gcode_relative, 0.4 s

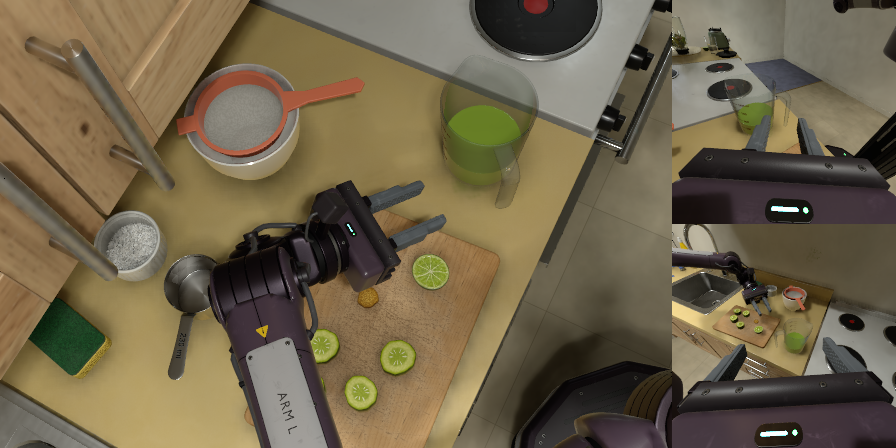R 367 10 366, 31 81 -50, 95 -29 11, 110. L 399 338 160, 21 -92 -32, -98 -21 -3, 38. Camera 71 465 1011, 37 -3 -93, -29 -95 -9

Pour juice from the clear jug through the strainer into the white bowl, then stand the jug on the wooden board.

T1 G91 G1 X0.3 Y-0.2 Z-0.1
T2 G91 G1 X14.0 Y-26.9 Z-41.9 A-3.1 B-0.8 C-12.9 S37.9
